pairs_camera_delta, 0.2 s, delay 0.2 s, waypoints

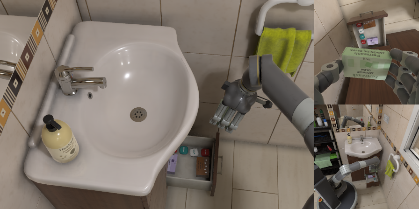R 240 24 1312, -20 44 88, -40 78 -48, 85, tips 0 -56 176, 30 52 178, 0 52 178, -30 51 178. Camera 1709, -5 -54 -84

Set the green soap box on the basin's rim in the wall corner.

position x=-2 y=-24 z=-36 grip=-15 thumb thumb_x=+0 thumb_y=+16 thumb_z=-1 index index_x=+0 index_y=-8 index_z=-1 middle middle_x=+0 middle_y=-8 middle_z=-1 ring ring_x=+0 ring_y=-7 ring_z=-1
